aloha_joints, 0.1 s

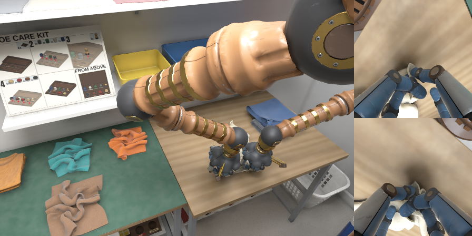R joints 46 44 -133 94 19 -66 7, 459 -91 20, 24 -5 -97, 18 98 0, 2, tips 0 -7 177, -21 0 142, 0 14 177, -72 0 179. L joints 35 59 -139 102 25 -61 14, 458 93 66, 24 0 -97, 1 100 0, 1, tips 0 7 177, -21 0 142, 0 -14 177, -72 0 179. Torso joints 665. Base. Camera -87 507 920, 72 -27 -64, -35 -94 1
[0.616, 1.023, -2.425, 1.782, 0.435, -1.069, 0.238, 0.01, 0.000, 0.007, 0.177, -0.021, 0.000, 0.142, 0.000, -0.014, 0.177, -0.072, 0.000, 0.179, 0.799, 0.767, -2.316, 1.635, 0.324, -1.154, 0.122, 0.01, 0.000, -0.007, 0.177, -0.021, 0.000, 0.142, 0.000, 0.014, 0.177, -0.072, 0.000, 0.179, 0.665, 0.000, 0.000, 0.000]

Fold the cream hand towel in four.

[0.611, 1.057, -2.418, 1.823, 0.456, -1.086, 0.248, 0.00, 0.000, -0.005, 0.169, -0.021, 0.000, 0.142, 0.000, -0.002, 0.170, -0.072, 0.000, 0.179, 0.808, 0.802, -2.312, 1.704, 0.345, -1.191, 0.111, 0.00, 0.000, 0.005, 0.168, -0.020, 0.000, 0.142, 0.000, 0.000, 0.170, -0.072, 0.000, 0.179, 0.664, 0.000, 0.000, 0.000]
